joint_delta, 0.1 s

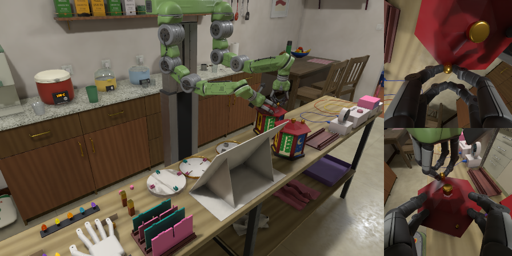R joints -16 -5 52 55 77 -91 52, 540 126 180, 14 81 -57, 98 -18 0, 80, tips 18 -48 147, 18 48 147, -18 48 147, -18 -48 147. L joints 2 0 72 36 49 -147 84, 533 249 175, -9 15 -98, -87 -49 0, 11, tips 19 13 146, 18 -14 146, -18 -5 143, -18 6 143. Torso joints 816. Base. Camera 1258 -1021 709, -68 57 -46, 64 77 0

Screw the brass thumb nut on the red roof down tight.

R499500496498497502495501t500500500i500500500m500497500r500503500 L496487439615476514199489t500483492i500525488m500514492r500485492 B500500500
